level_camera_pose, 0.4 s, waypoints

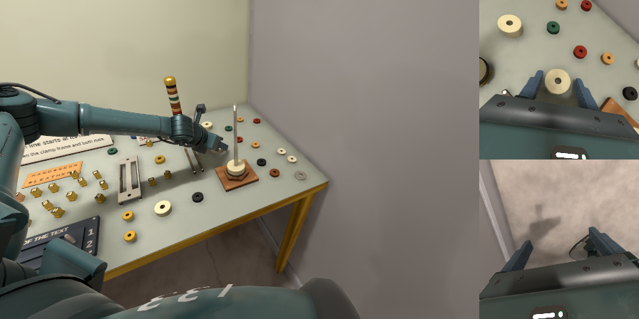R 325 954 -276, -3 98 -19, -83 -13 -54, 110. L -82 426 555, 34 71 62, 88 0 -48, 61. Base. Head 21 42. Camera 1274, 0 67 74, 100 0 0
R581739181497598481417487446110 L480607389534571562588500452061 B500500500 E500500

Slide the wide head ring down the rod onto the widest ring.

L480609389534570563588500452061 E500499
